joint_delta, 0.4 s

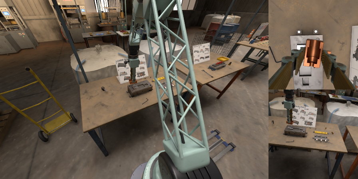R joints 13 40 98 1 42 -94, 815 -170 181, 1 1 -100, 99 -16 1, 49. Torso joints 189. Base. Camera 56 174 775, 67 -32 -67, -43 -90 0

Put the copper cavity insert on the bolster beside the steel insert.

R556496515489494363485 B500500500
